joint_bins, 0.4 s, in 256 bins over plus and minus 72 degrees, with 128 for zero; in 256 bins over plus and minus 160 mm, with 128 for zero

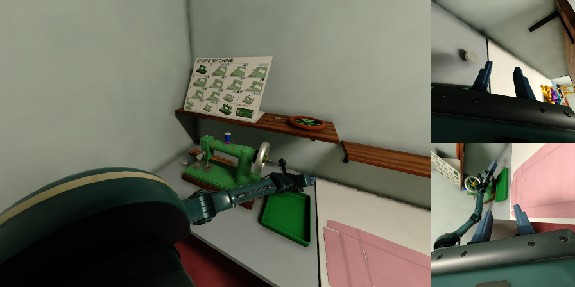R joints 45 69 -40 73 -38 78 -24, 502 -362 1031, 26 90 -35, 40 -44 -80, 39. L joints 39 21 -36 70 16 -24 -117, 720 172 900, 92 -24 -31, 1 -78 62, 40. Torso joints 402. Base. Head 50 29. Camera 88 69 1356, 57 67 -48, 76 -65 0

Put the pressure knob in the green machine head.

128 128 128 128 128 128 128 91 139 126 117 117 121 113 119 92 128 128 128 128 128 128
